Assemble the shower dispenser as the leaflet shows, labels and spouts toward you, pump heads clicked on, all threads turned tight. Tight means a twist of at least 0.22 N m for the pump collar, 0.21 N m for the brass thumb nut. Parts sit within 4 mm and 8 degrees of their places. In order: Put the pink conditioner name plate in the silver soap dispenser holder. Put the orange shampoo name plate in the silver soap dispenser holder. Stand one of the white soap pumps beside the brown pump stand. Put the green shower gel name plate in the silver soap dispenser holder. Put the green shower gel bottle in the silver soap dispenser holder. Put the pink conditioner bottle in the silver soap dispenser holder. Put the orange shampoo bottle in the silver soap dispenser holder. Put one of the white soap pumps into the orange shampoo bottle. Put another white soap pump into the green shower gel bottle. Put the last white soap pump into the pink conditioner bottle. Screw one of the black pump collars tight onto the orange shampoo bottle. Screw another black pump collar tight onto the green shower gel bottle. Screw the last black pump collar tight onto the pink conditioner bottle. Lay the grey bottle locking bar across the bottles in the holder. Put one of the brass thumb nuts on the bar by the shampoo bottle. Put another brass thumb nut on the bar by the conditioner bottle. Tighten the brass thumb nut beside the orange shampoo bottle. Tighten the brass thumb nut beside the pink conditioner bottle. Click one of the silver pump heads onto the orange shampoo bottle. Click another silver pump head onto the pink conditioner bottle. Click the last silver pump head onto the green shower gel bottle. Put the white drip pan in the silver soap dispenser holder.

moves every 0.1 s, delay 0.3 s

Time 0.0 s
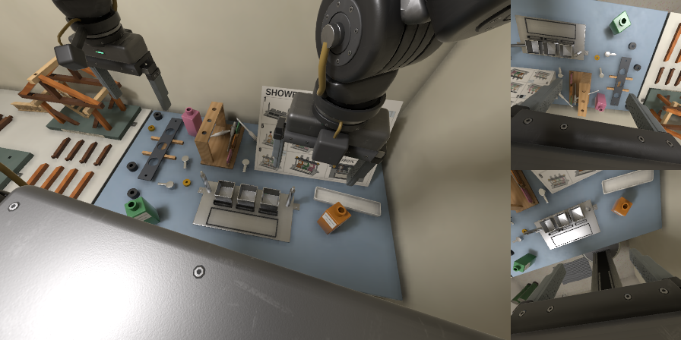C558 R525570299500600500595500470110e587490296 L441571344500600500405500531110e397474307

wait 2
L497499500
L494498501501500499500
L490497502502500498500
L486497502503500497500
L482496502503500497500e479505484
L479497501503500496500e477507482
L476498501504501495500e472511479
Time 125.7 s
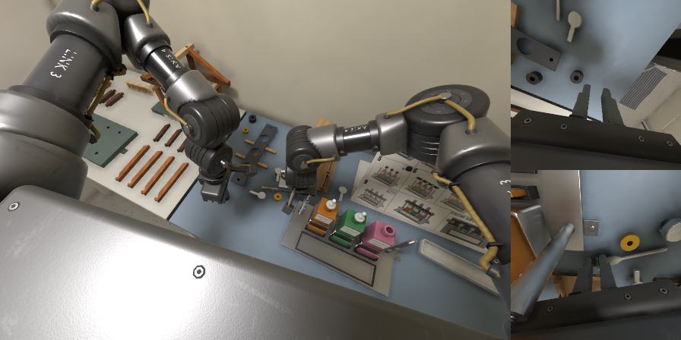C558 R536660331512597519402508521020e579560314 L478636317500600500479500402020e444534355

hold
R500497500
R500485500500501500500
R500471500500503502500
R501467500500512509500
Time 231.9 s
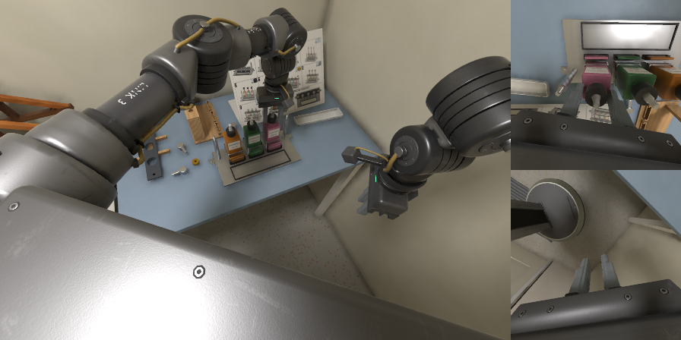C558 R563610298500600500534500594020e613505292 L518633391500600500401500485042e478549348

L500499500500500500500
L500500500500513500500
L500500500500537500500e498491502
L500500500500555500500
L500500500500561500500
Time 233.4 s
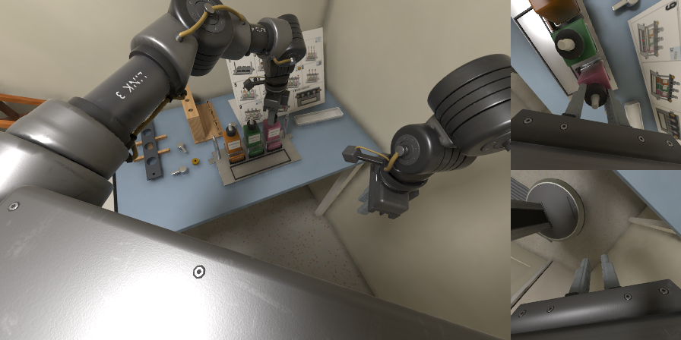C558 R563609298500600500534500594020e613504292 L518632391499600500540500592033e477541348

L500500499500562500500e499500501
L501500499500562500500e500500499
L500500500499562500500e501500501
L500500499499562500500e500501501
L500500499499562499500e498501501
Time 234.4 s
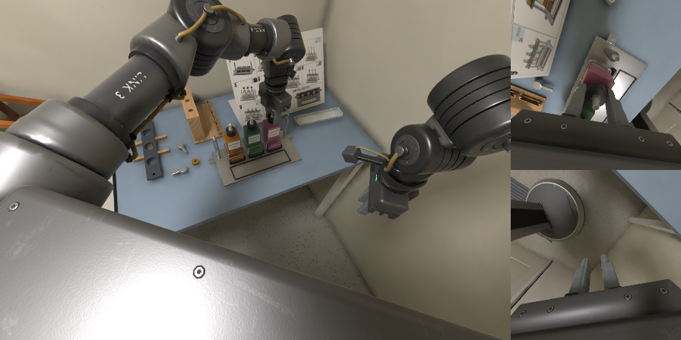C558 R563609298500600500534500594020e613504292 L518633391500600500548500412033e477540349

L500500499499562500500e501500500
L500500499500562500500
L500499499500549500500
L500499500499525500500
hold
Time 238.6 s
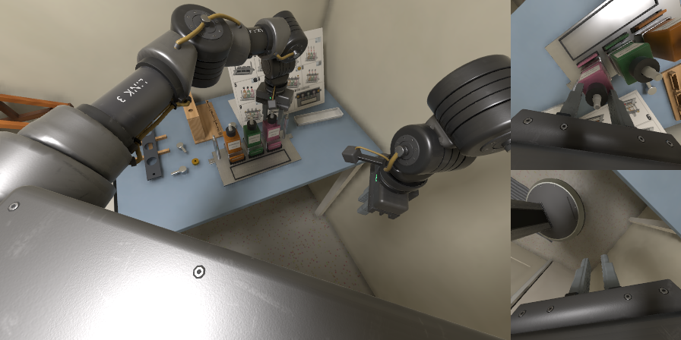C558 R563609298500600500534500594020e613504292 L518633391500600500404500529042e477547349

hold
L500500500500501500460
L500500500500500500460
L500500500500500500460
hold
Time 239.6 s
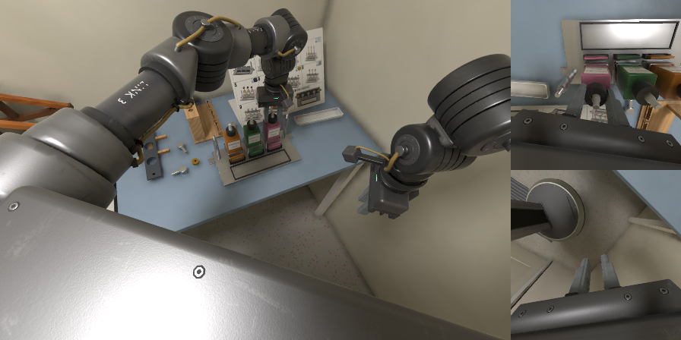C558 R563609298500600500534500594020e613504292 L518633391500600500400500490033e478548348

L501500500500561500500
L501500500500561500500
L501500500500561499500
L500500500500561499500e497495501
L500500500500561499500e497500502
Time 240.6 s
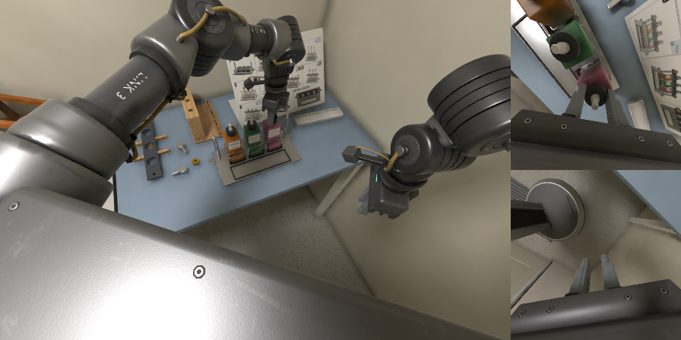C558 R563609298500600500534500594020e613505292 L518633391499600500547501588033e477541348

L500500500499561500500e500501501
L500501499500561500500e498501501
L501499499500561500500e499499501
L500499499499561500500e501500499
L500500500499561500500e501500501
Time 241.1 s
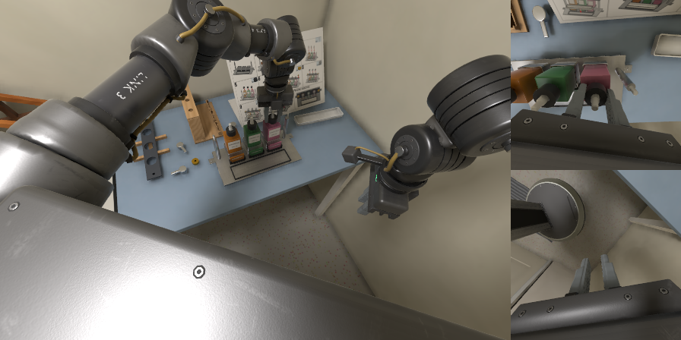C558 R563609298500600500534500594020e613504292 L518632391499600500600501498033e477540348

L500499500499561499500e498499501
L500500499499562500500e500499501
L500499499499561500500e501499500
L500499499499561500500e501500500
L500499499499557500500e500501502
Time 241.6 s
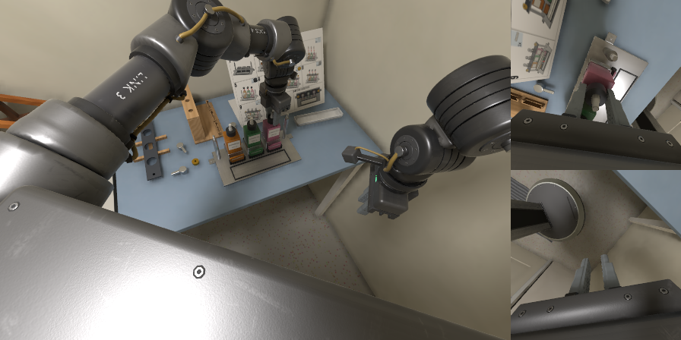C558 R563609298500600500534500594020e613504292 L518633391500600500544500410033e477541348

L500500499499537500500
hold
hold
L500500499500500500500
hold
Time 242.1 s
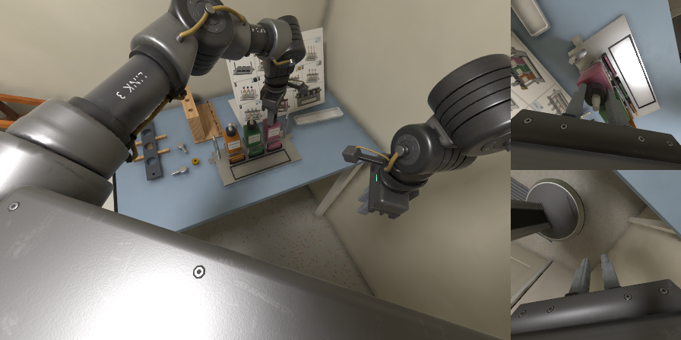C558 R563609298500600500534500594020e613504292 L518633391499600500459500409033e477540348

hold
L500499500499512499500
L500499500499523499500
L500499499500518500500
L500499499500507500500
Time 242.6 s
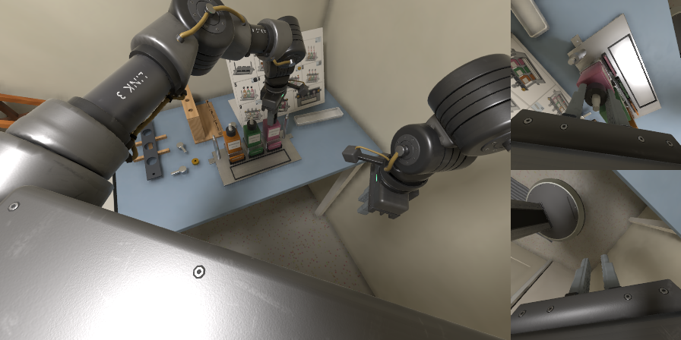C558 R563609298500600500534500594020e613504292 L518633391499600500458500409033e477540348

hold
hold
L500500499500512500500
L500500499500522500500
L500499499500518500500
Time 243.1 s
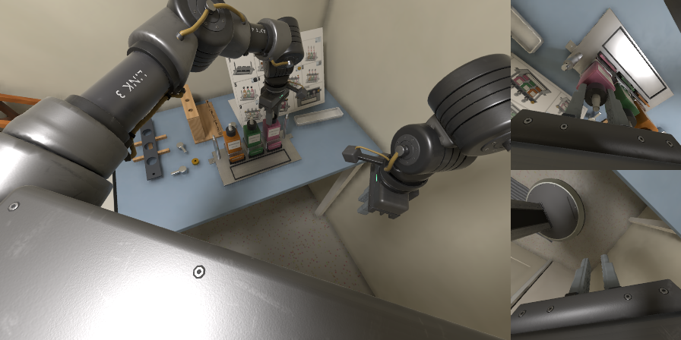C558 R563609298500600500534500594020e613504292 L518633391500600500440500420033e477539348

hold
hold
L500499500499501500500
hold
L500500499500500500510
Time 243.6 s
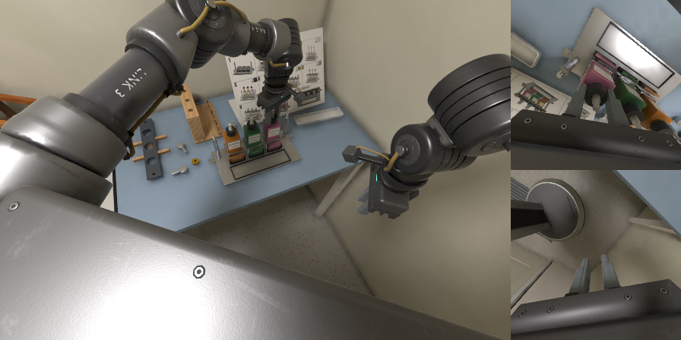C558 R563609298500600500534500594020e613504292 L518633391500600500424500435033e477537348

L500500499500500500509
hold
hold
hold
hold
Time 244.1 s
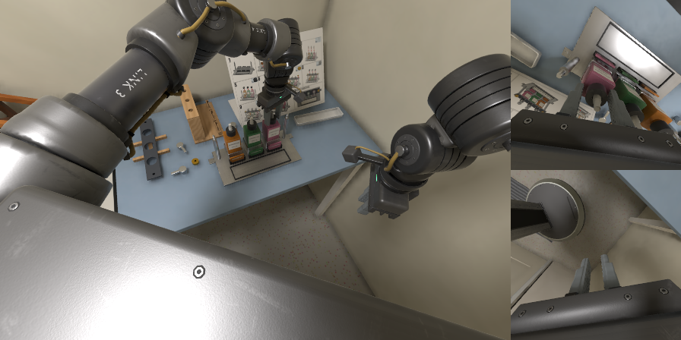C558 R563609298500600500534500594020e613504292 L518633391500600500424500435043e477537348

L500500500500488500500
L500500500500465500500
L500500500500448500500
L500500500500442500500
L500500500500441500500
L499500500500441500500
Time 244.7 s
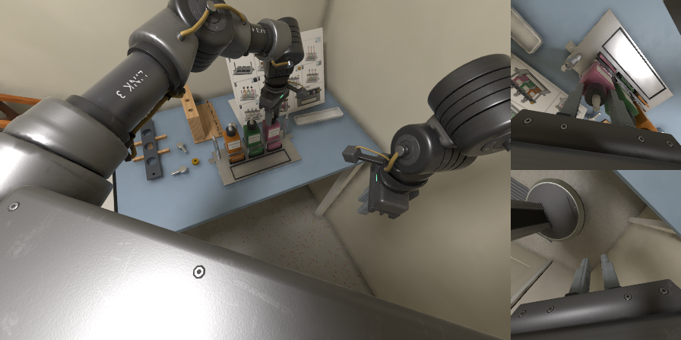C558 R563609298500600500534500594020e613504292 L518633391500600500449500414042e477539348

L499500500500442500500
L500499500500441501500
L500500499500441501500e503502499
L500500499501441500500
L500499500501455500500
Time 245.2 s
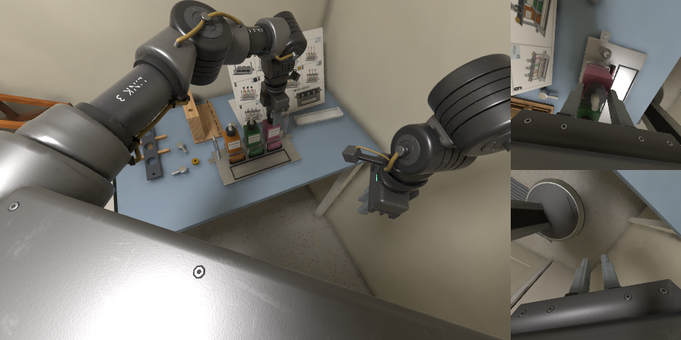C558 R563609298500600500534500594020e613504292 L518633391500600500550499413042e477545349

L500500500500476500500
hold
hold
hold
L500499500500501500460
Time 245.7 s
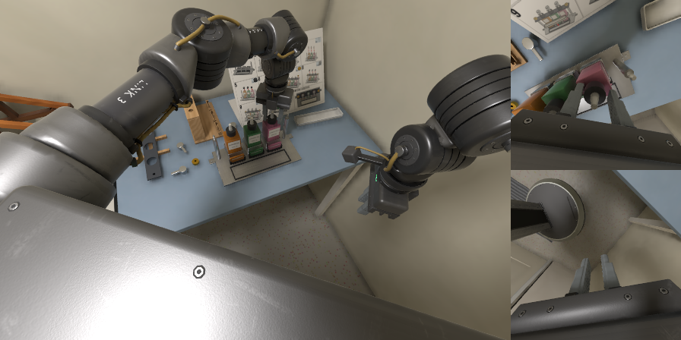C558 R563609298500600500534500594020e613504292 L518633391500600500595500470042e477547348

L499499500500500500460
L499500500500500500460
Le499496501
hold
hold
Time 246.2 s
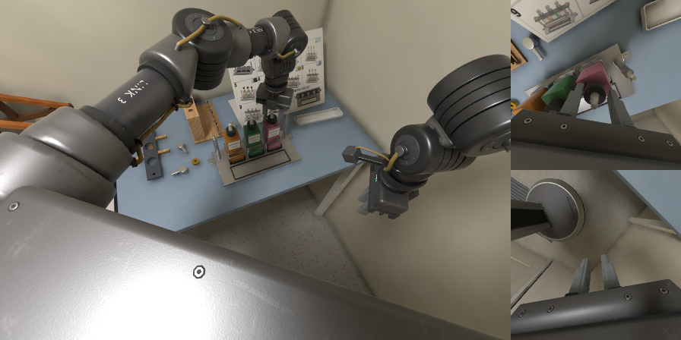C558 R563609298500600500534500594020e613504292 L518633391500600500595500470042e477547348

L500499500500500500465
hold
L500500500500506500500
L500500499500518500500
L500499499500521500500
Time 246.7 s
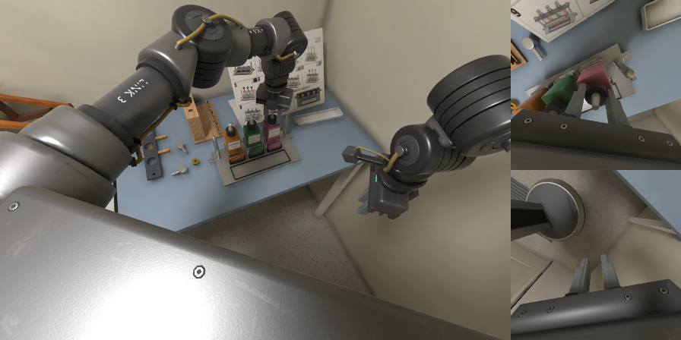C558 R563609298500600500534500594020e613504292 L518633391500600500595500469033e477546349

L500499500500513500500
hold
hold
hold
hold
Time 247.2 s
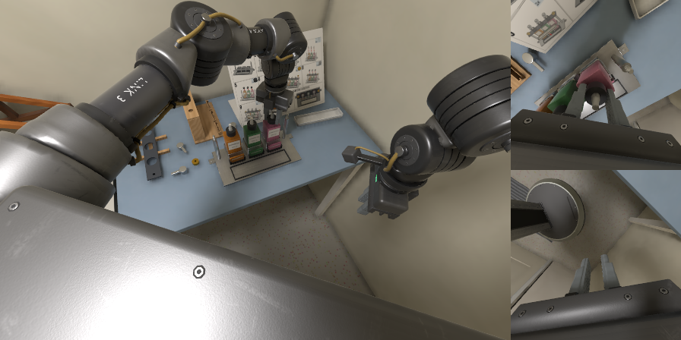C558 R563609298500600500534500594020e613504292 L518633391500600500587500450033e477545349

hold
L501499499
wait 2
L501499499500518500500
L501499499500534500500
L501499499500543500500
L501499499500541500500
L501499499500527500500
L501499499500512499500
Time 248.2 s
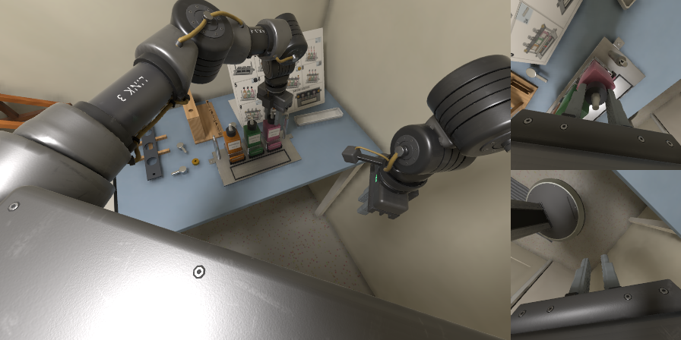C558 R563609298500600500534500594020e613504292 L518633391499600500569500427034e477544348

hold
hold
L500499499499517500500
L500499499499533500500
L500499499500542500500e500497500
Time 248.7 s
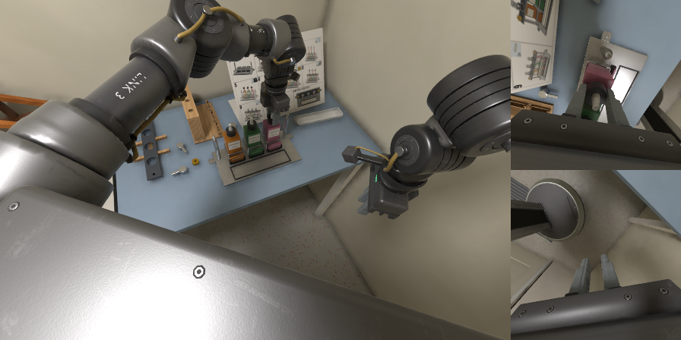C558 R563609298500600500534500594020e613504292 L518633391500600500542500409032e477541349

Re500500500 L501499499500542500500
L500499499500528500500
L499499499500512500500
hold
hold
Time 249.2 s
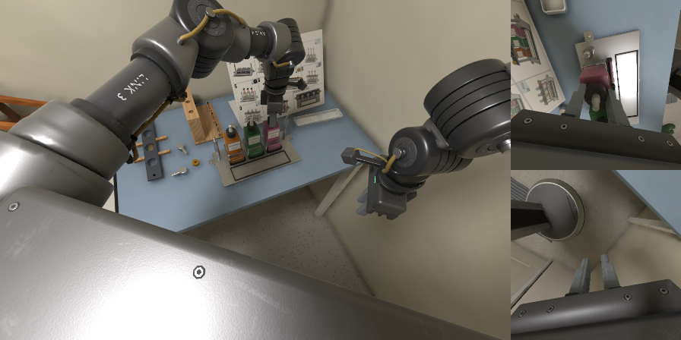C558 R563610298500600500534500594020e613504293 L518633391500600500489500401034e477541348

hold
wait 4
L499499500500514500500e499502501
L499499500500524500500
L499499499500519500500
hold
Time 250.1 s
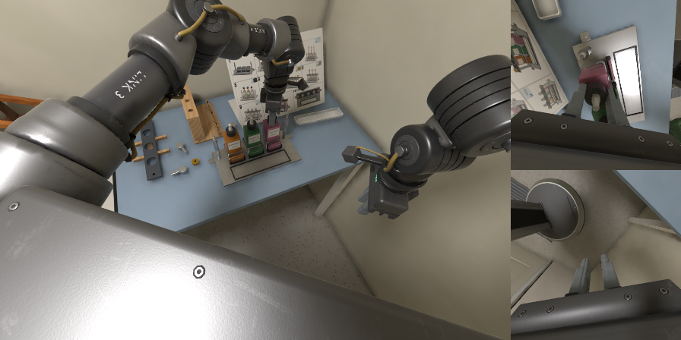C558 R563609298500600500534500594020e613504292 L518633391500600500485500401033e476540349

hold
hold
L500499499500503500534
hold
hold
hold
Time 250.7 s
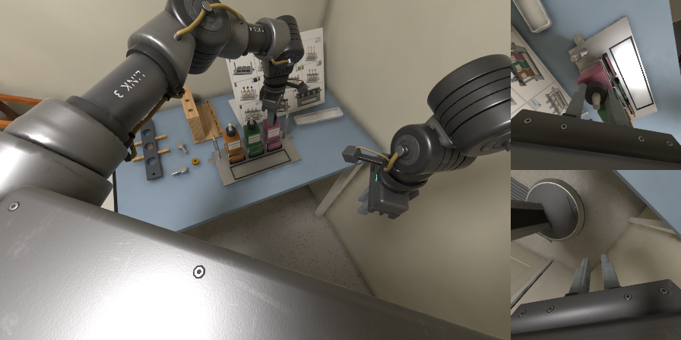C558 R563609298500600500534500594020e613504292 L517633391500600500465500406032e476540349

L500500500
hold
hold
hold
L500492500
L500477500500499500500
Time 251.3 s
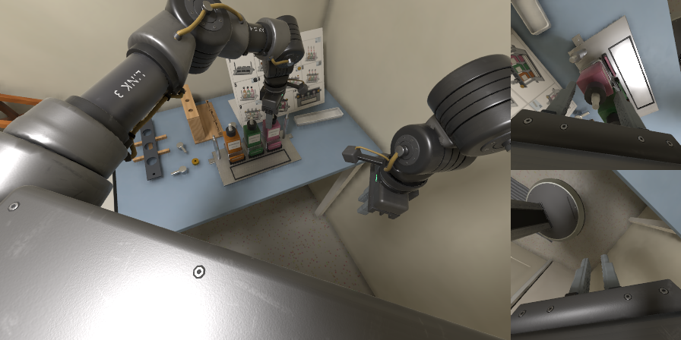C558 R563609298500600500534500594020e613504292 L518633391500600500463500407066e476540349

L496461500500493500500
L488452499500482500500
L473457498500474500500
L453473497500471500500
L439491496499470500500
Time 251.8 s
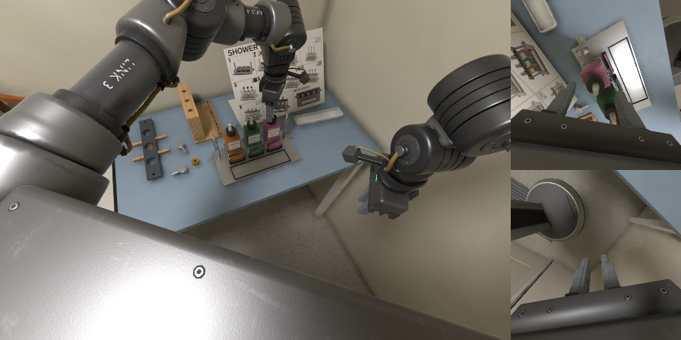C558 R563609298500600500534500594020e613504292 L516622391500600500469500405066e474534349

L435501496499469500500e434497508
L435506496499469500500e436499503
L436506495500470500500
L436507495500469501500
L436508495500469500500
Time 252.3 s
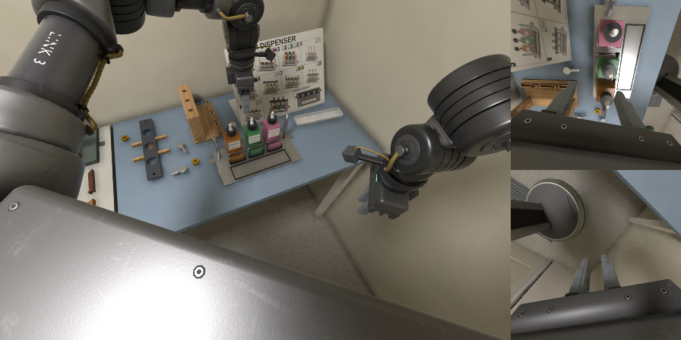C558 R563609298500600500534500594020e614504292 L490613389500600500522500403066e447525353

L436513496500469500500
L438519496499470500500
L442525496499470500500
L444529496500470500500
L444532496500469501500
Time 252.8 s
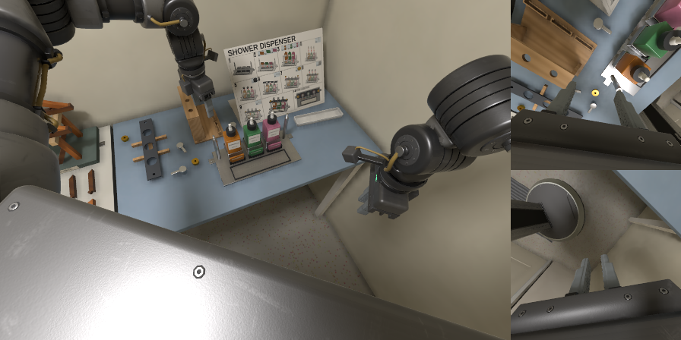C558 R563609298500600500534500594020e613504292 L457618388500600500571500429066e415528351

L444532496500470501500e466519484
L444533497500470500500e468519483
L445533497501470500500e470521483
L445533496500470500500
L447531496500471500500
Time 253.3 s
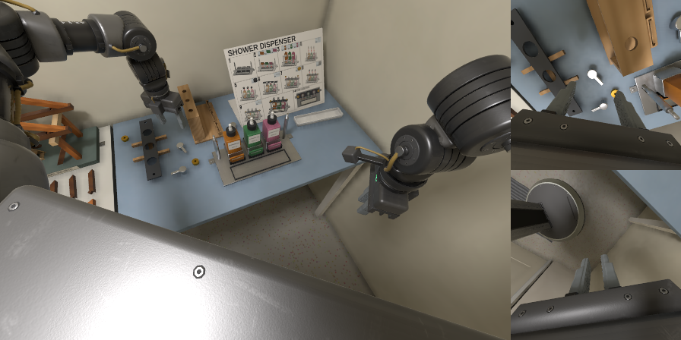C558 R563609298500600500534500594020e613504292 L427634386500600500597500477066e394539344

L453530496500474500500
L465526498501480501500
L478518499501487501500
L491508499
hold
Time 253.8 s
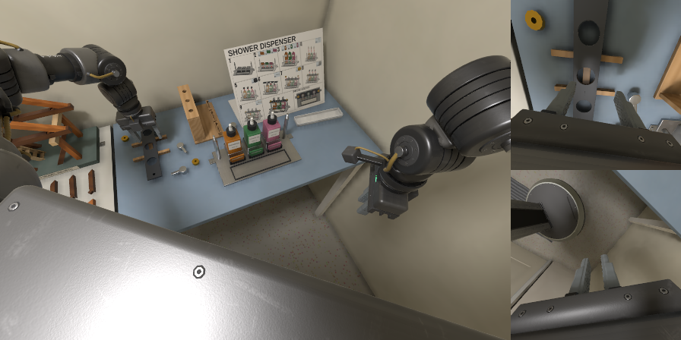C558 R563609298500600500534500594020e613505292 L400651385501600499596500528066e382550336

L501500500500500500500
hold
L500500500
L500505500
L500514501
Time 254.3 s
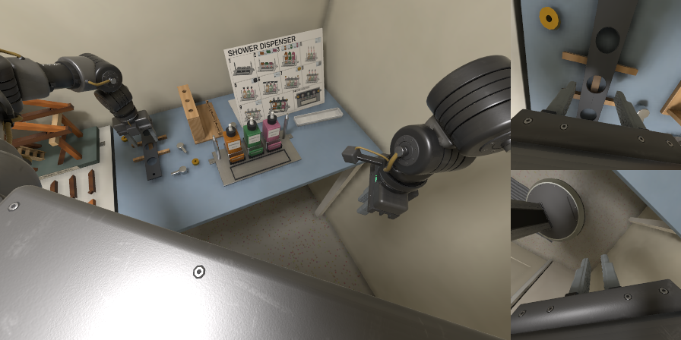C558 R563609298500600500534500594020e613504292 L396654384500600500593500536066e380553335

L500519501
L500517500
L501510500
L500504500
hold
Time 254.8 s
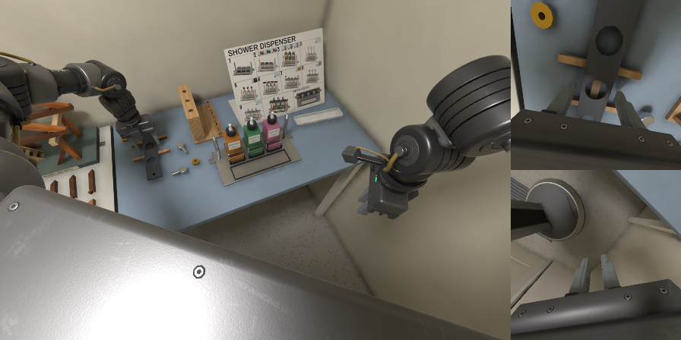C558 R563609298500600500534500594020e613504292 L396660385500600500594500535066e382555336

hold
hold
L500500500
hold
L501501500
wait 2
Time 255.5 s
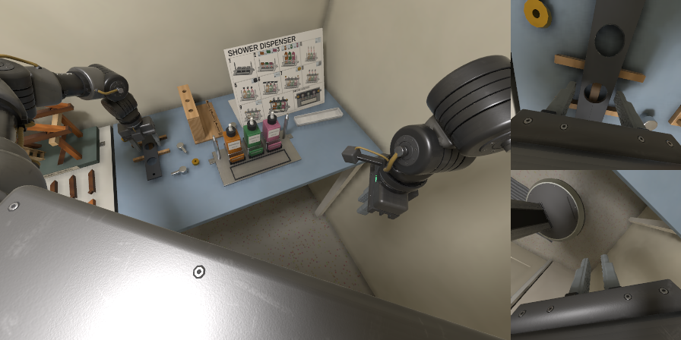C558 R563609298500600500534500594020e613504292 L396662385500600500593500535066e383557336

hold
L500500500500500500460
L500500500500500500460
L500500500500500500460
L500499500500500500460
L500499500500500500490
